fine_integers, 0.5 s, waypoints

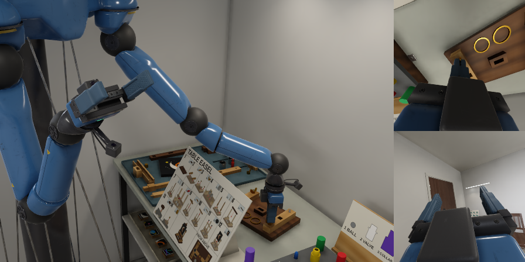R 528 -279 731, 80 -11 59, -14 -99 0, 94. L 593 414 72, 0 0 -100, -54 84 0, 3. Base. Camera 983 -799 943, -47 79 -40, 85 52 3
52825,-27874,73059,13647,-963,26841,9400,59252,41409,7183,8913,-30124,-36,268,0,0,0

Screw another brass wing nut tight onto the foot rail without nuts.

52809,-27840,73074,13642,-961,26842,9400,59182,41476,7152,8879,-30131,-37,3847,13,1,0
